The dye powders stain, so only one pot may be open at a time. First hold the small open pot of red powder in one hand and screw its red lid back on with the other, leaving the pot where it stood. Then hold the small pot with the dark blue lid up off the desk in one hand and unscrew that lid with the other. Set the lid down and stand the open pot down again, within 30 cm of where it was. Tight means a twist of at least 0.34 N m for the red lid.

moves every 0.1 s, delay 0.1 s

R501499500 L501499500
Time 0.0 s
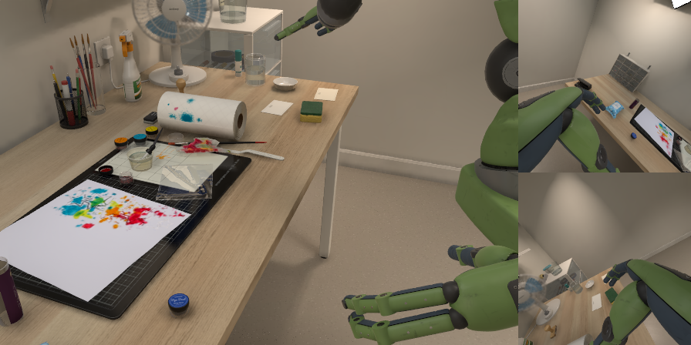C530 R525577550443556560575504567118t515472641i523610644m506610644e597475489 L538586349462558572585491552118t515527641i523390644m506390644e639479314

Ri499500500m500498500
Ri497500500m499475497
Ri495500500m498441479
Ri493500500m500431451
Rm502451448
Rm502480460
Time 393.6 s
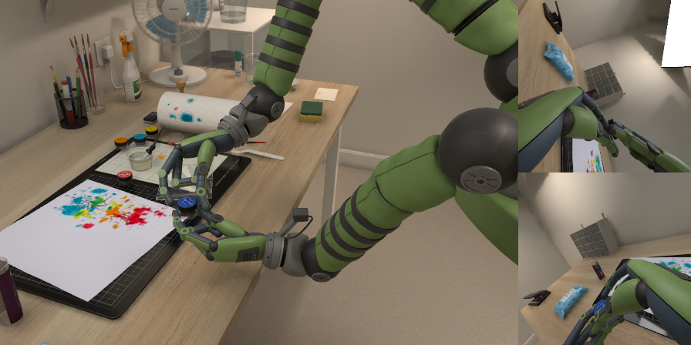C530 R470623442487557419401494511031t516508647i516573644m507535570e543512504 L470629443426476563566495575017t517481648i515435645m507463568e568570387

R503498499500506500500t499500500m500500505
R504498499500513500500i500501500m500500503
R505499498500520500500m500500503
R506500498500523500500
R506500497500525500500m500500502
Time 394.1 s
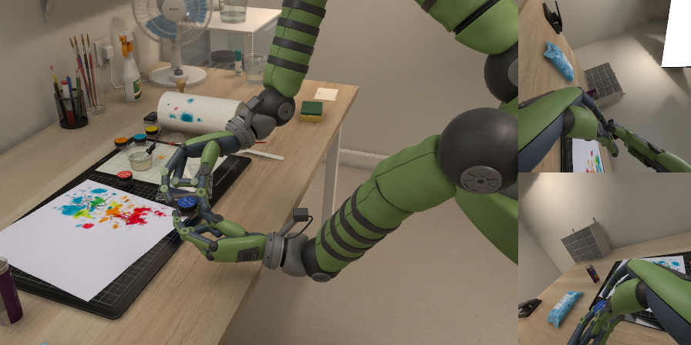C530 R470623441475557422404494526032t516507646i515574644m506536577e544510502 L470629443426476563566496575017t517481648i515435645m507463568e568570387

R505499497501525500500
R505499497501525500500m500499502
R505500497501525500500
R505500497501525500500
R504500497501525500500
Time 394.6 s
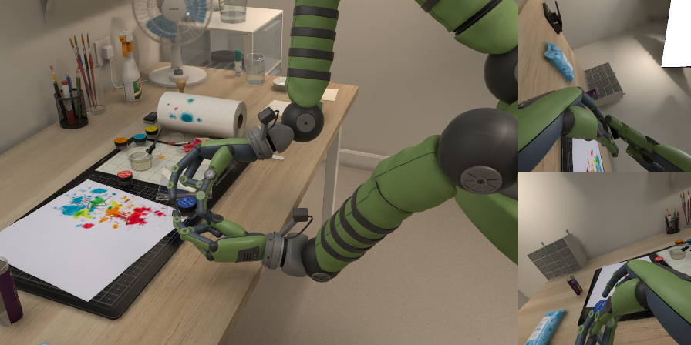C530 R470623441450557435419494558032t515507646i515574644m506535578e541508494 L470629443426476563566495575017t517481648i515435645m507463568e568570387

R504500496501525500500
R504499496500525501500
R504500495500525501500
R503499495500525501500
R503499495501525500500
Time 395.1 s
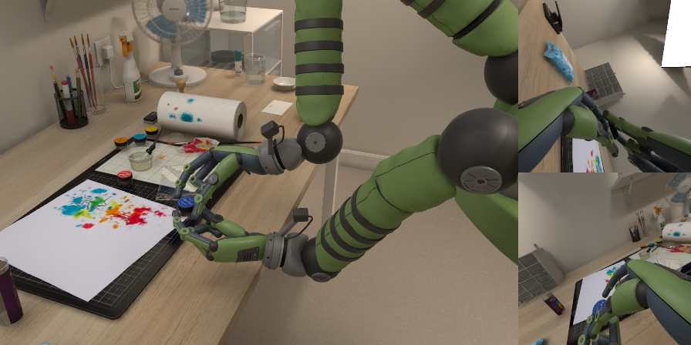C530 R470623441430557457444493583032t515507646i515574644m506535578e535510483 L470629443426476563566495575017t517481648i515435645m507463568e568570387

R502499496501525500500
R502500496501525500500
R502500495500525500500
R503500495500519500500
hold
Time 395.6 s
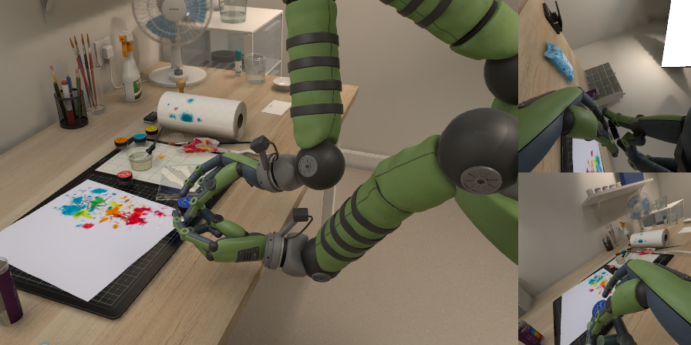C530 R470624441419557485477493597032t515507646i515574644m506535578e529515471 L470629443426476563566495575017t517481648i515435645m507463568e568570387

hold
R501499500500501500500
hold
hold
R500498499t500504500i500496500m500498503
Rt500505500i500495500
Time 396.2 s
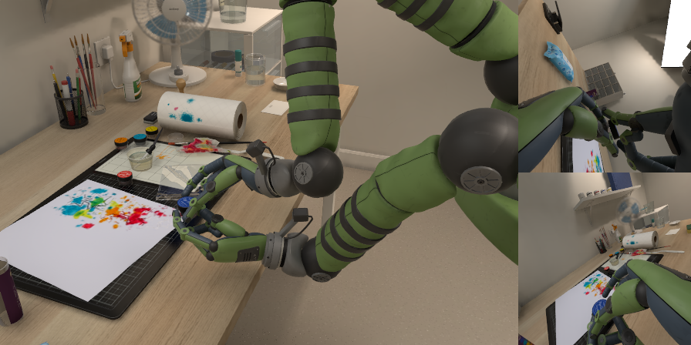C530 R470624441419557490483493598032t515507646i515574644m506535578e528516468 L470629443426476563566496575017t517481648i515435645m507463568e568570387

hold
Rt499505500i500495500
Rt499505500i500495500
Rt499505500i500495500
Rt498502500i500499499
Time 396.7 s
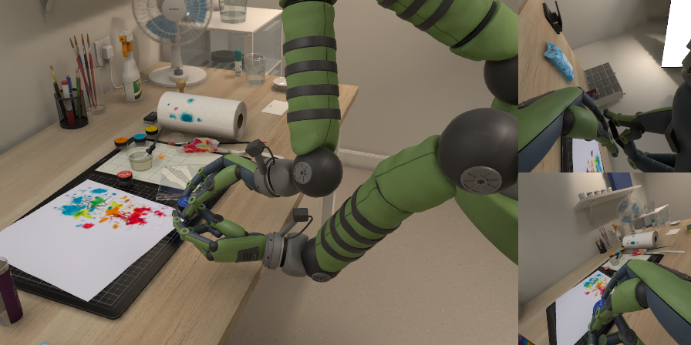C530 R470623440419557490483493598022t516513646i515567644m506534580e528516468 L470629443426476563566496575017t517481648i515435645m507463568e568570387

R501499500500499500500t499506501i501494498m501499499
R501498501500492500500t499510501i501490497m501500496
R500498503500485500500t499513501i501488497
R500498505500479500500m500500496e511490526
R500498505500476500500m500500496
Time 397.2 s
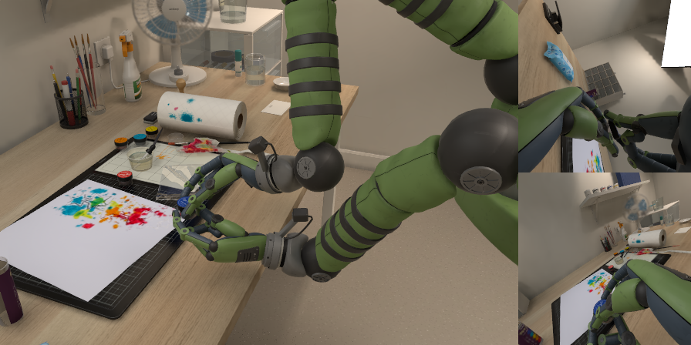C530 R470623440420557482473493596020t516515647i515565643m507535578e529515470 L470629443426476563566495575017t517481648i515435645m507463568e568570387

R500499504500475500500
R500498504500475500500m500500496
R500498504499475500500
R500498504499475500500m500500496
R499498504500475500500
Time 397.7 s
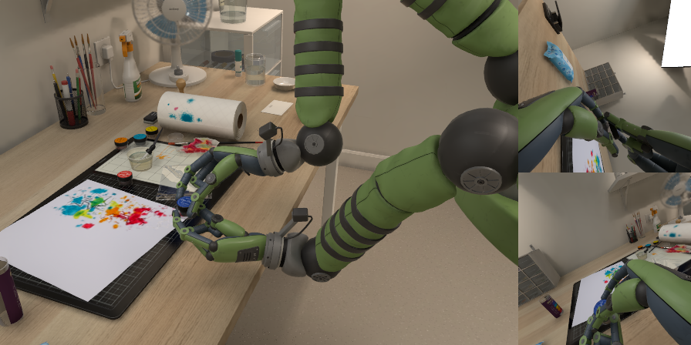C530 R470623441432557455441493581020t516515647i515565643m506535575e534510482 L470629443426476563566495575017t517481648i515435645m507463568e568570387

R498498504500475500500t500511501m501500496
R498498503500474500500
R498498503500474500500m501500496
R498498503500475500500
R498498503500476500500
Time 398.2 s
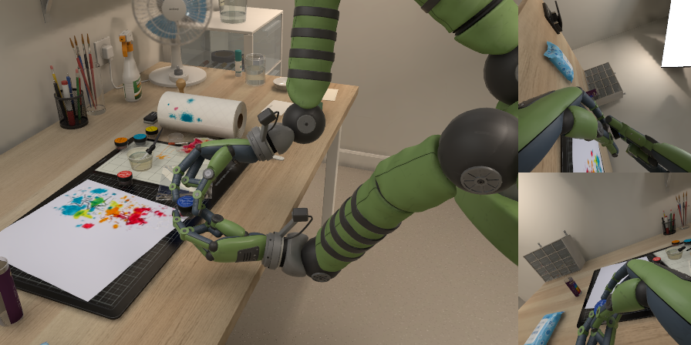C530 R470623441452558434416493554020t516516647i515566643m507535572e540508493 L470629443426476563566495575017t517481648i515435645m507463568e568570387

R499498502500483500500m500500496
hold
hold
Rm500501496
hold
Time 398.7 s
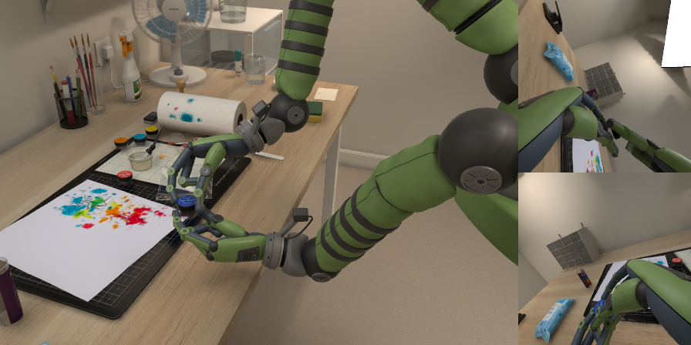C530 R470623441466558426408494538020t516516647i515566644m506536569e543509499 L470629443426476563566495575017t517481648i515435645m507463568e568570387

hold
hold
hold
hold
R501498500
R501497500
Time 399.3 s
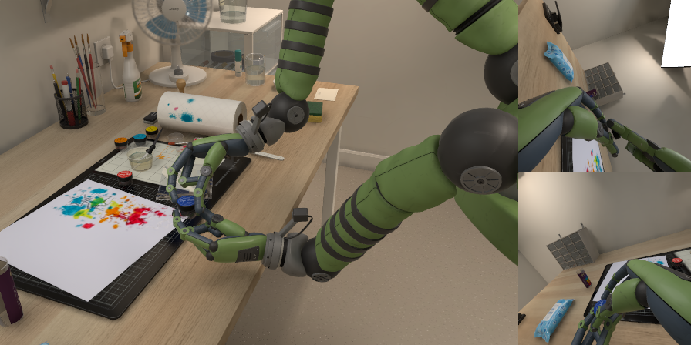C530 R470623441466558426408494538020t516516647i515566644m506537567e543509499 L470629443426476563566495575017t517481648i515435645m507463568e568570387

hold
R501496499
R501497499
hold
hold
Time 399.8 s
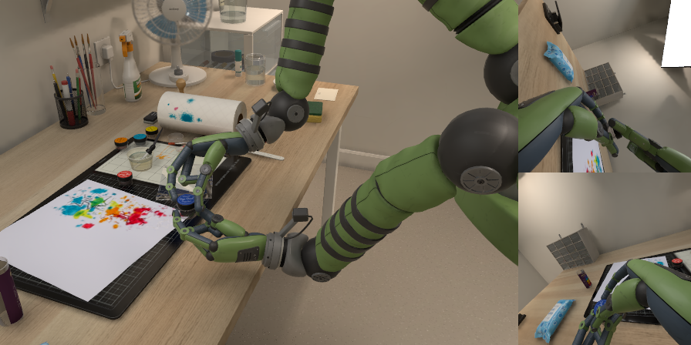C530 R470622441466558426408494538020t516516647i515566644m506537567e543508499 L470629443426476563566495575017t517481648i515435645m507463568e568570387

R501497500
R501495499
R501491500
R502487500
R505483505
R509481512499500500500
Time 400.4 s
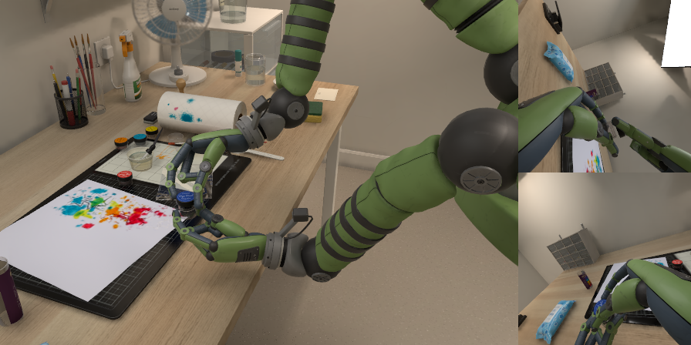C530 R470620441466558426408494538020t516516647i515566644m506537567e545506498 L470629443426476563566495575017t517481648i515435645m507463568e568570387

R516485525497500498500
R522492537496500497500
R526504545496500497500
R528516547496500498500
R527530544
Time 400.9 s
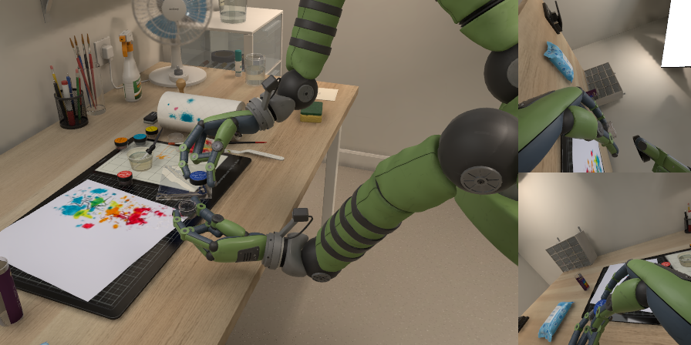C530 R476615452467556424408497538020t516516647i515566644m506537567e553501503 L470629443426476563566496575017t517481648i515435645m507463568e568570387

R526542541
R524549538
R522552534
R518551527
R514549519500500499500
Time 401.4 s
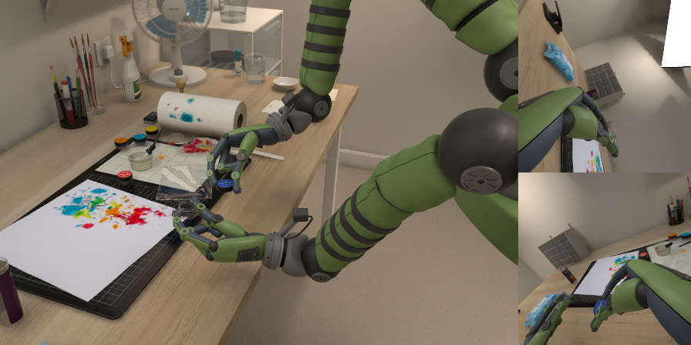C530 R486632469467554423408499538020t516516647i515566644m506537567e551514515 L470629443426476563566495575017t517481648i515435645m507463568e568570387

R508547511
R505543506t501510500
R503535503
R503525502
R502513500
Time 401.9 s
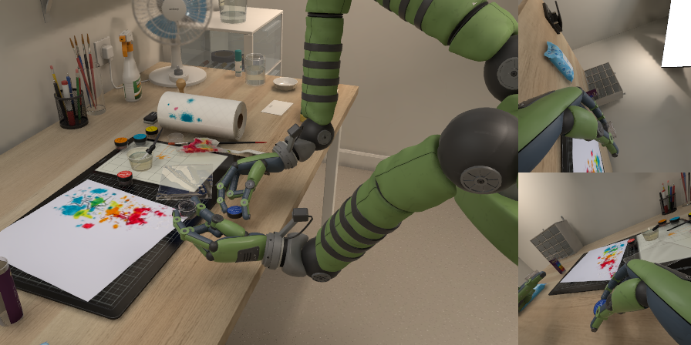C530 R490652475468554423408500538021t517516647i515566643m506537567e544532522 L470629443426476563566495575017t517481648i515435645m507463568e568570387

hold
R501500499
hold
hold
R501501500
R501503500
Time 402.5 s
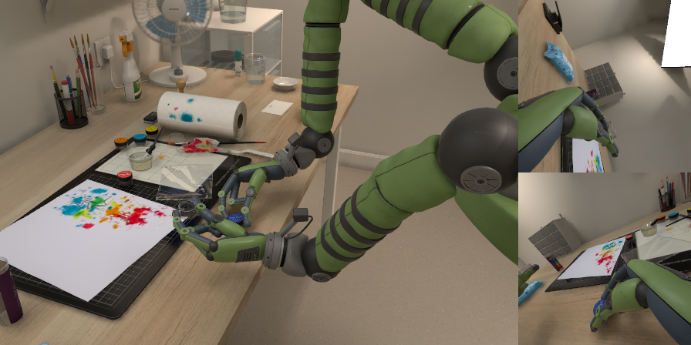C530 R490655475468555423408500538021t517516647i515566643m506537567e543535523 L470629443426476563566496575017t517481648i515435645m507463568e568570387

R501505500
R501505499
hold
R501502499
hold
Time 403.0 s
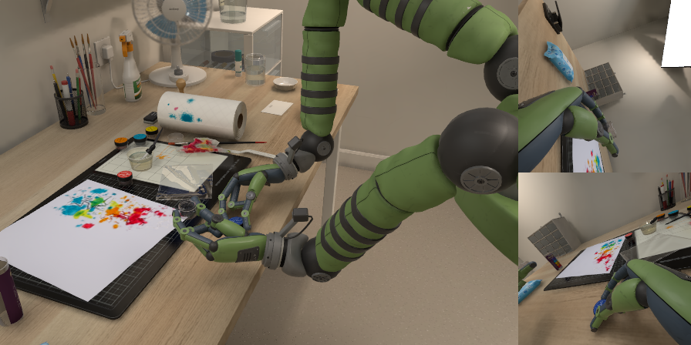C530 R490657475468555423408500538021t517516647i515566643m506537567e542537523 L470629443426476563566496575017t517481648i515435645m507463568e568570387

R501500500
hold
Rt499510501i500490498
hold
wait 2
R501501499t500508501i501493498
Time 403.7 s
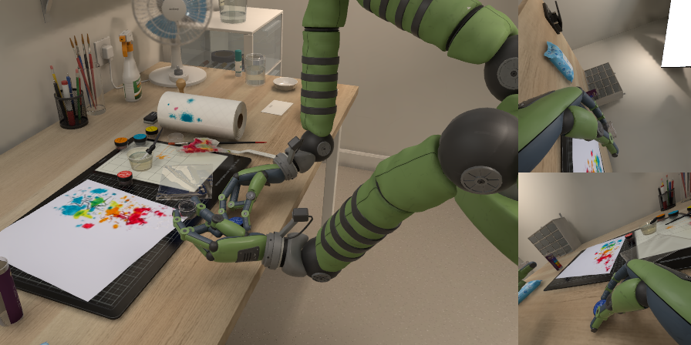C530 R490657475468554423408500538021t517515647i515565644m506537567e542538523 L470629443426476563566496575017t517481648i515435645m507463568e568570387

Rt500503500i500498499
Rt500499500i500501500m500500499
Rt500499500i500502500m500501500
Rt500499500i500503500m500500501
Rt500498500i500503500m500500501
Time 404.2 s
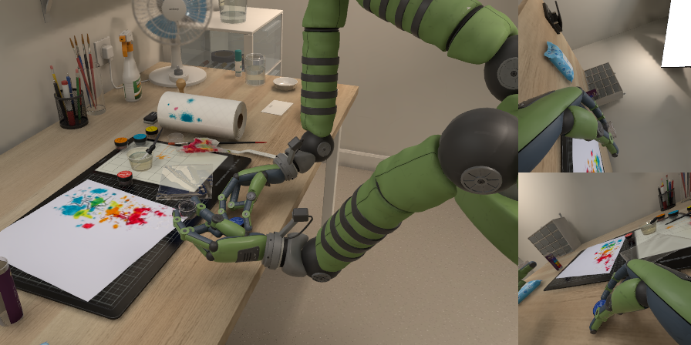C530 R490658475468554423408500538024t517513647i516566643m506537566e542538523 L470629443426476563566496575017t517481648i515435645m507463568e568570387

R501500500t499496500i499507501m500499502
Rt498495499i499508501m500497505
Rt498495499i499508501m500497509
Rt497496499i499507501m500499506
Rm500501505
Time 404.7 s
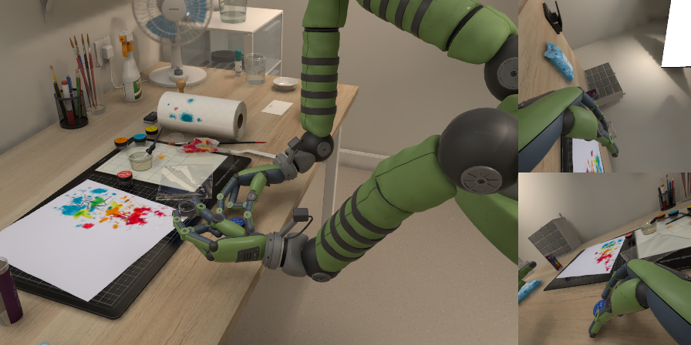C530 R490658475468554423408500538030t516508646i516571644m506534573e542538523 L470629443426476563566496575017t517481648i515435645m507463568e568570387

Ri498505501m500500503
Rt498501500i499500500m500499506
Rt499507501i500494499m501498503
Rt500511502i501489498m501499498
Rt500513502i501488497
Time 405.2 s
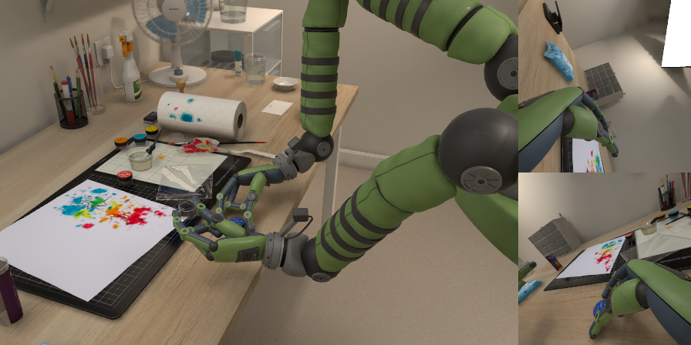C530 R490658475468554423408500538029t516508646i515570643m506534578e542538523 L470629443426476563566495575017t517481648i515435645m507463568e568570387

Ri500494499m500500496
R501499500t498503500i500501501m500500496
R502496501t497498499i499505502m500500496
R503489504m500499499
R504478507t498498499m500499502
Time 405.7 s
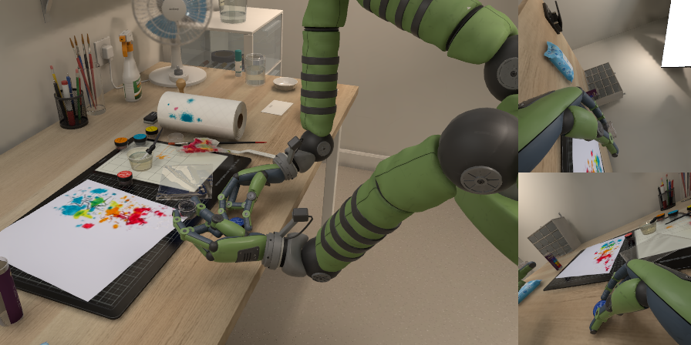C530 R490657475468555423408500538024t516512647i515567644m506535574e542537523 L470629443426476563566495575017t517481648i515435645m507463568e568570387

R504465508t499498500i500504500m500499503
R504454506501501500500t499498500i500504500m500500503
R502450500504503499500t499499500m500500503
R498450491507506497500
R494453481510509496500m500500503
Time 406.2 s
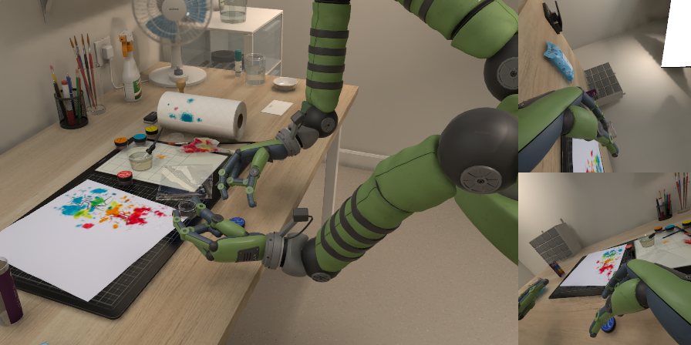C530 R491642478467557425408500540029t516509646i515572644m506535577e548523521 L470629443426476563566496575017t517481648i515435645m507463568e568570387

R491456474513511494500
R490459470514513494500
R489460468515513493500
R490462468515513493500m500499502
R490464469515513493500
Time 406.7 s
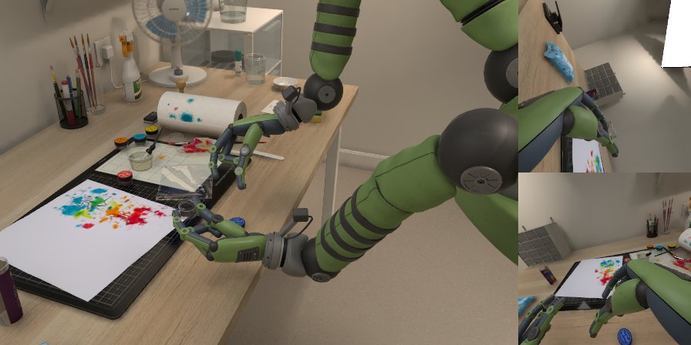C530 R486626468461572443416498555030t516509646i515572644m506535578e555500504 L470629443426476563566496575017t517481648i515435645m507463568e568570387

R491467470514513494500
R489472469513512494500
R487477467512512494500
R483485463512512494500
R481493460512512494500
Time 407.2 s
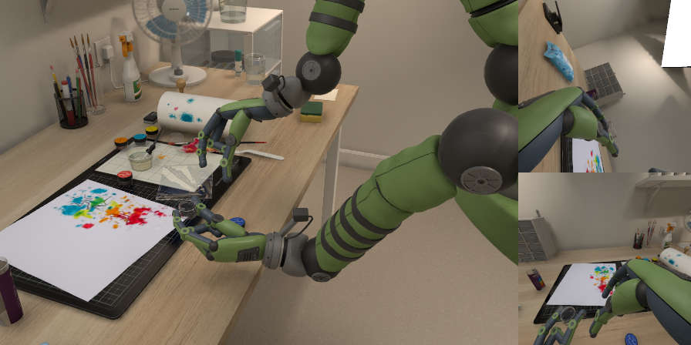C530 R480614456460585465427493568030t516509646i515572644m506535579e561488487 L470629443426476563566496575017t517481648i515435645m507463568e568570387

R482502461511510495500
R483507465509508496500
R487509475
R491508484
R495505492
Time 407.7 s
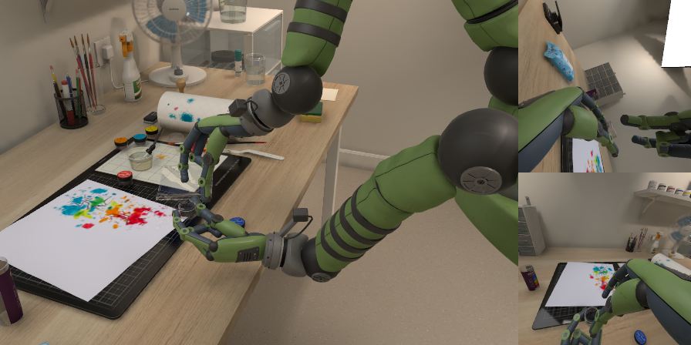C530 R473616443462590480434489575030t516509646i515572644m506535579e552490472 L470629443426476563566495575017t517481648i515435645m507463568e568570387

hold
R500500499500500500500
hold
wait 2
R501501499
R500503498
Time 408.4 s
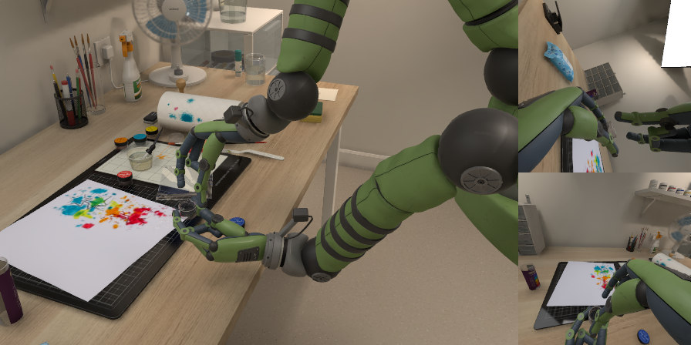C530 R472617442462591481435488575030t516509646i515572644m506535579e549492470 L470629443426476563566496575017t517481648i515435645m507463568e568570387

R499507498
R498510497
R497512497
R497513497
R497512498
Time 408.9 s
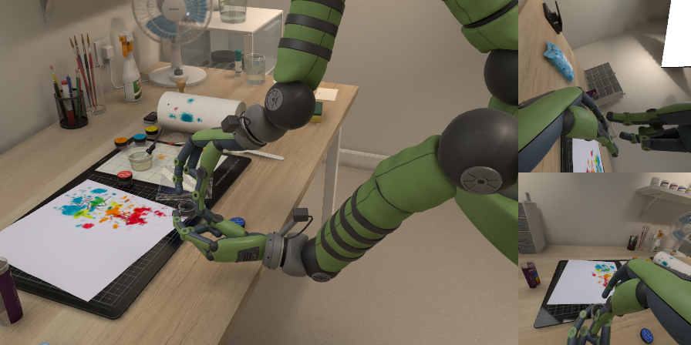C530 R471621441462591481435488575030t516509646i515572644m506535579e547494468 L470629443426476563566495575017t517481648i515435645m507463568e568570387

R498509498
R499506499
R499503499
hold
hold
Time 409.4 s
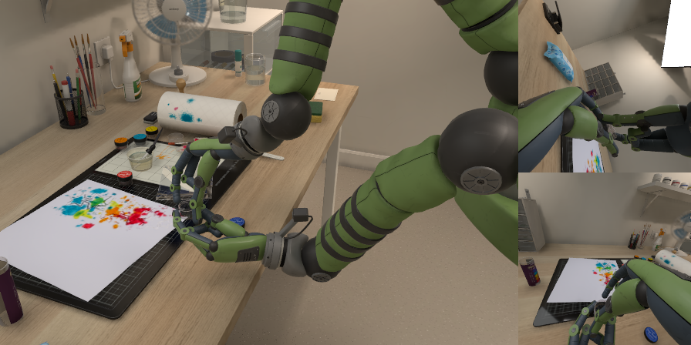C530 R469625440462591481435488575030t516509646i515572644m506535579e543497467 L470629443426476563566495575017t517481648i515435645m507463568e568570387

hold
Rt499502500i500497500m501499502
Rt499504500i500495500
Ri500495500
R502499499500501500500t499505500i500495500m500499502
Rt499505500i500495500
Rt499505500i500495500
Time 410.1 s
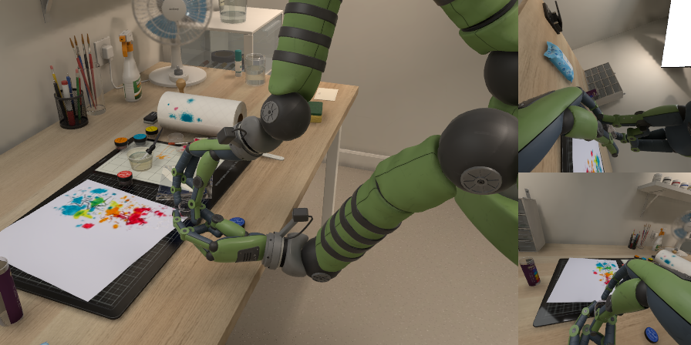C530 R469625440462591481435488575025t516511646i515567644m507535579e543497467 L470629443426476563566496575017t517481648i515435645m507463568e568570387

Rt499505500i500498500
Rt498505500i500500499
Rt498505500
Rt498502500i500495498m500499501
Rt499503501i501493499m500499497
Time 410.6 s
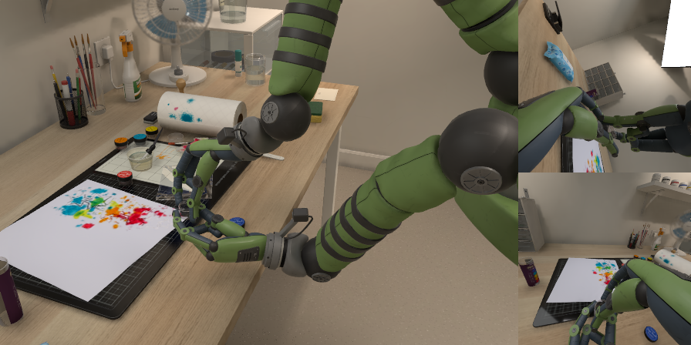C530 R469625440462591481435489575019t516516647i515565644m506535580e543497467 L470629443426476563566495575017t517481648i515435645m507463568e568570387

Rt499503500m500500496
hold
Rt499504500i500495499m501500496
Rm501500496
hold
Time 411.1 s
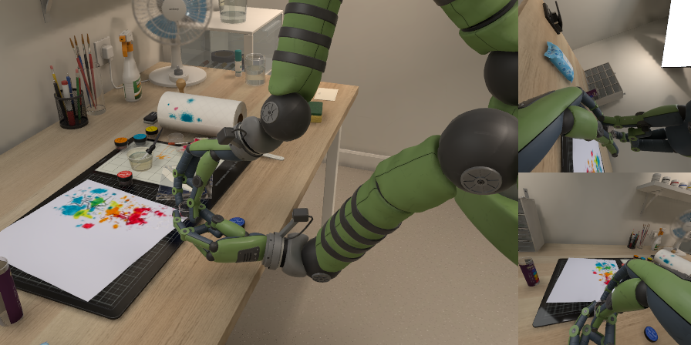C530 R469625440462591481435488575018t516516647i516563644m506536577e543497467 L470629443426476563566495575017t517481648i515435645m507463568e568570387

Ri500494498m500500496
Rm500500496
Rm500500496
Rt500504500m500500496 Lt499490500i501516495
Lt499492500i501513496m500501500
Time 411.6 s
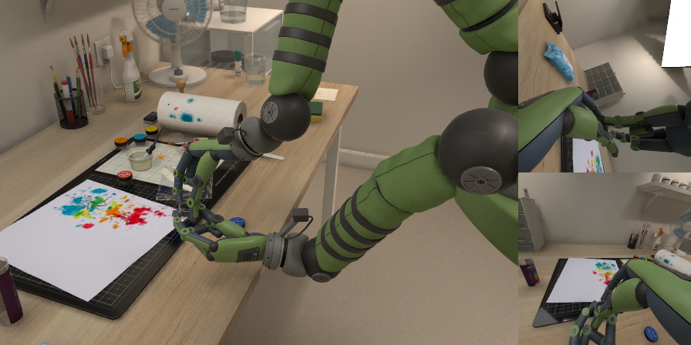C530 R469625440462591481435488575018t516516647i515563644m506536573e543497467 L470629443426476563566495575017t517481648i515435645m507463568e568570387

Rt500505500m500500497 Lt498502500i500502498m500503504
Ri501493498m501500497 Lt498511499i500491499m500503510
Lt498513498i500488499m500502512
Rm501500497 Lt498512498i500488500m500501509
Rt499505501 Lt499505499i500494500m500502505
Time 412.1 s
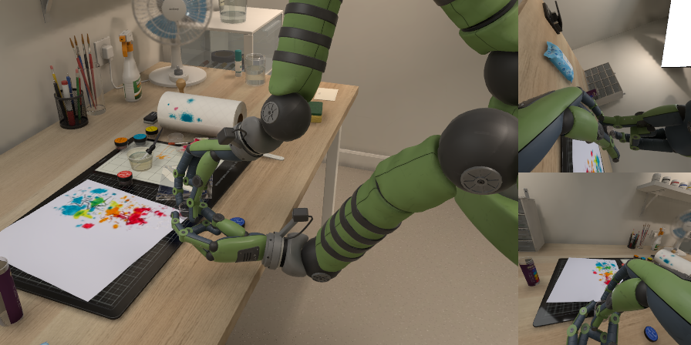C530 R470625440462591481435489575018t517517647i515563644m507536570e543497467 L470629443426476563566496575028t516490647i515428644m507466575e568570387

Rm500500497 Li500499500m500500502
Lm500500502
Ri501492498m500500497 L502499499t499499500
L504500497e501498502
Rt499506500 L507502495
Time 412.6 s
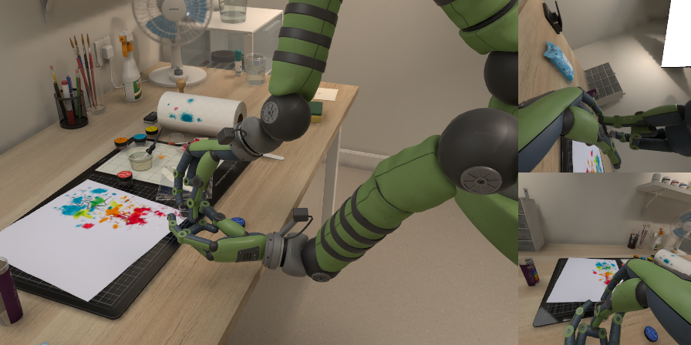C530 R469625440462591481435489575017t517517647i515563644m507536569e543497467 L470629443426476563566496575036t516496646i515423644m506466579e568570387

L510504492
L514506488
L519508484
L525508480499500499500
Rt498507500 L530506476498500498500
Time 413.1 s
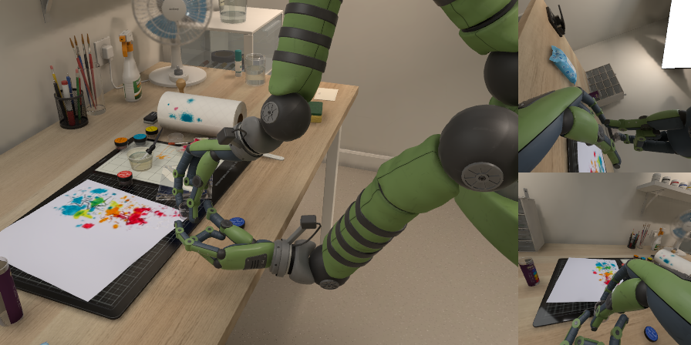C530 R469625440462591481435489575018t517517647i516562644m507537568e543497467 L474631439426476563566496575036t516495646i515423644m506466579e568568386

Ri500492497 L536499470495500495500
Rt499509500i500491497 L542492464492500491500e498454482
L547485458489500488500e502438479
L549482454487500485500e506432476
L546481451486500484500e510432474
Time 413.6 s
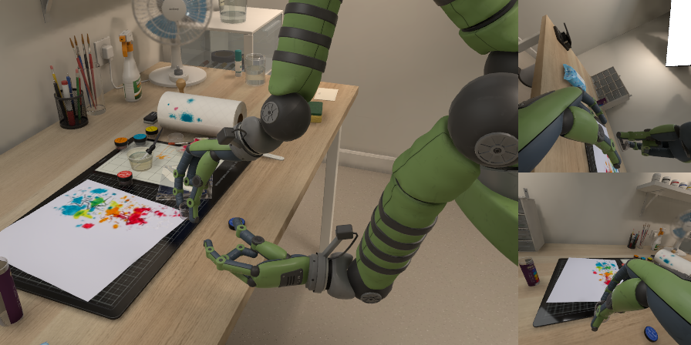C530 R469625440462591481435489575017t516517647i515562644m507537568e543497467 L489631426424488564565496576036t516495646i515423644m506466579e567554380

L541481448486500484500e514433472
L537482445486500483500
L536482443486500483500
L535483443486500483500
L533484445486500484500e527444469
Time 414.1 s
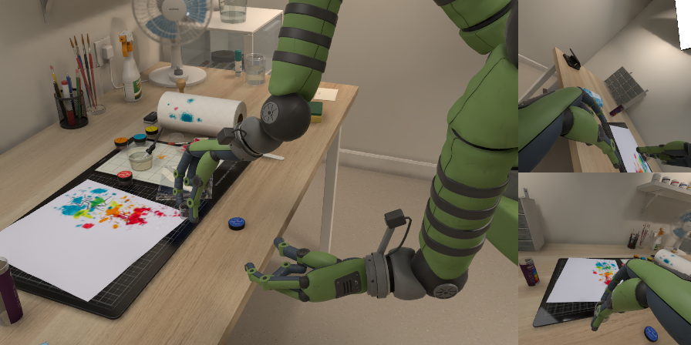C530 R469625440462591481435489575017t516517647i515562644m507537568e543497467 L506626405425519564564496577036t516495646i515423644m506466579e572527368

L528487454488500486500e526453476
L521489464490500489500e523464483
L514493477494500493500e515477489
hold
hold
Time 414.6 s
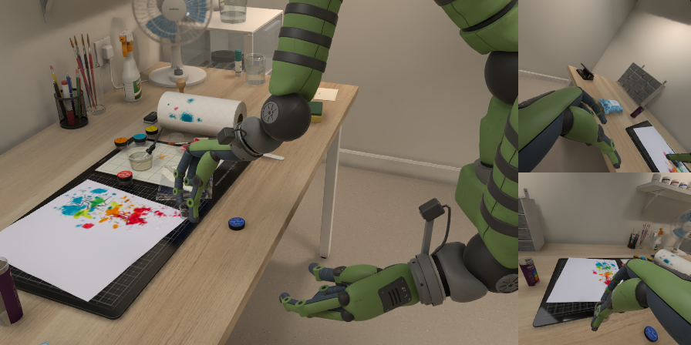C530 R470625440462591481435489575017t516517647i515562644m507537568e543497467 L516622386431543559563496577036t516495646i515423644m506466579e582508358

hold
R501499500
R503502500
R505507501499500501500
R509518502
R511526504498500501500
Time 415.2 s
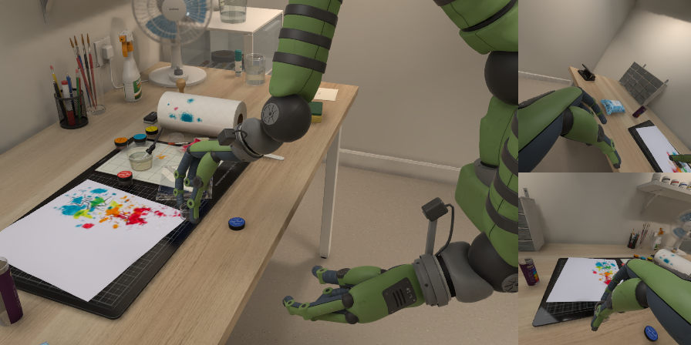C530 R470626440462591481435489576017t516517647i515562644m507537568e542498467 L517622385432544558563496577036t516495646i515423644m506466579e583507358

R513532504498500502500
R514534505497500502500
R513533504 L502499499
R511530503
R508527502499500501500e482524501
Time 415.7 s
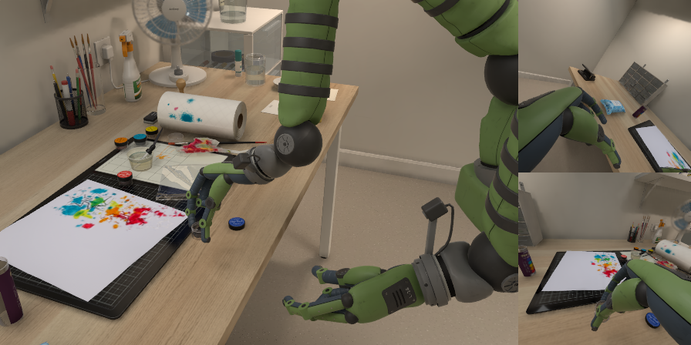C530 R474639442460589478436490576017t516517647i515562644m507537568e535506466 L517622385432544558563496577036t516495646i515423644m506466579e583507358

R505524501
R504523501
R502521500
R502517500
R502511500
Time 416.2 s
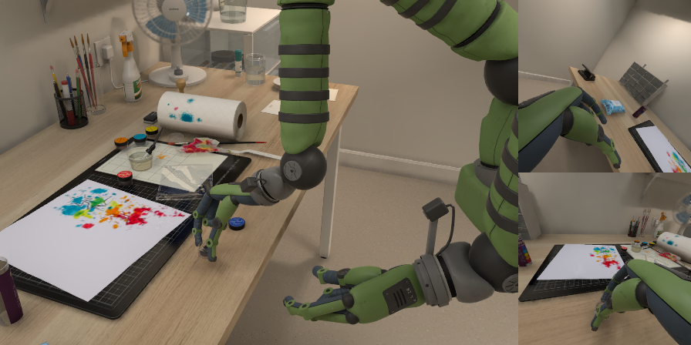C530 R476650442459589477436490576017t516517647i515562644m507537568e528515466 L517622385432544558563496577036t516495646i515423644m506466579e583507358

R502505500 L501499500
hold
hold
hold
R501501500
